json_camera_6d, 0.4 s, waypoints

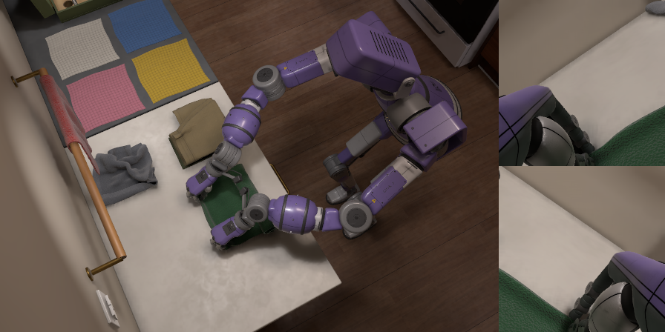R -173 113 1718, -10 52 85, -87 37 -33, 0, tips 16 37 125, 22 54 127, 1 52 126, -13 47 122. L -95 243 1655, -13 46 88, 87 -37 32, 1, tips 15 -37 124, 21 -53 126, 9 -53 126, -13 -48 122. Base. Camera 2415, 0 -44 -90
{"right": {"position": [-0.173, 0.113, 1.718], "rotation": [0.480, 0.772, -0.416, -0.871, 0.366, -0.327], "gripper": 0.000, "thumb": [0.016, 0.037, 0.125], "index": [0.022, 0.054, 0.127], "middle": [0.001, 0.052, 0.126], "ring": [-0.013, 0.047, 0.122]}, "left": {"position": [-0.095, 0.243, 1.655], "rotation": [-0.471, -0.807, 0.355, 0.873, -0.367, 0.322], "gripper": 0.001, "thumb": [0.015, -0.037, 0.124], "index": [0.021, -0.053, 0.126], "middle": [0.009, -0.053, 0.126], "ring": [-0.013, -0.048, 0.122]}, "base": [0.000, 0.000, 0.000]}

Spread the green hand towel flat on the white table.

{"right": {"position": [-0.169, 0.108, 1.712], "rotation": [0.480, 0.774, -0.412, -0.870, 0.360, -0.338], "gripper": 0.000, "thumb": [0.021, 0.080, 0.101], "index": [0.018, 0.027, 0.113], "middle": [0.005, 0.038, 0.119], "ring": [-0.013, 0.046, 0.122]}, "left": {"position": [-0.091, 0.237, 1.648], "rotation": [-0.471, -0.807, 0.356, 0.870, -0.358, 0.339], "gripper": 0.000, "thumb": [0.021, -0.079, 0.101], "index": [0.019, -0.028, 0.113], "middle": [0.005, -0.039, 0.118], "ring": [-0.012, -0.048, 0.121]}, "base": [0.000, 0.000, 0.000]}
